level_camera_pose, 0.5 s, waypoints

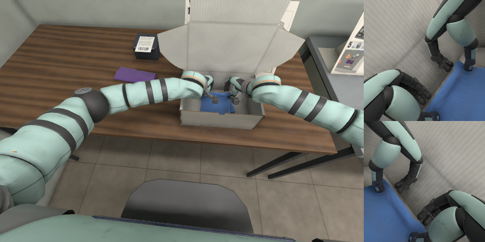R 187 525 414, -15 98 13, -20 -16 97, 22, tips 13 22 104, 18 57 105, 4 57 105. L 104 525 422, 17 98 10, -38 16 -91, 22, tips 13 -22 104, 18 -57 105, 3 -57 105. Base. Head 6 54. Camera 567, -1 88 47, 100 1 0
R547631354485598513480484597022t500500500i500500500m500500500 L526631356517598510462516409022t500500500i500500500m500500500 B500500500 E500500

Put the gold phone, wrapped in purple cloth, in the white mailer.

R545610348487599506480492598022m500501499 L526610350514599503462508408023t500501500i500501500m500499500
